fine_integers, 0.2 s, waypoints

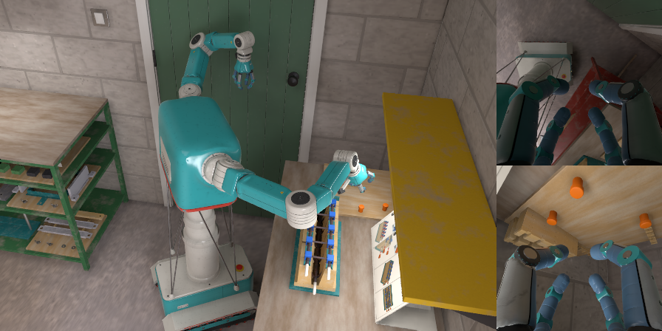R 573 -350 168, 59 19 -79, 25 88 39, 36, tips 0 -24 123, 25 0 123, 0 25 123, -25 0 123. L 313 302 294, 0 0 -100, 70 71 0, 34, tips 0 23 123, 24 0 123, 0 -24 123, -24 0 124. Base. Camera -292 -1433 1287, 27 73 -62, 94 -33 1
57284,-34972,16779,4867,24797,4190,3607,0,-2449,12326,2502,0,12283,0,2499,12282,-2503,0,12282,31328,30190,29424,-11865,-29039,13,3352,0,2340,12283,2373,0,12336,0,-2352,12302,-2408,0,12352,0,0,0

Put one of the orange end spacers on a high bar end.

60999,-37260,13914,5584,23472,4762,3587,0,-2456,12325,2508,0,12278,0,2509,12278,-2511,0,12278,31315,30172,29430,-11865,-29036,6,3335,0,2299,12287,2382,0,12332,0,-2449,12304,-2416,0,12348,2,0,1
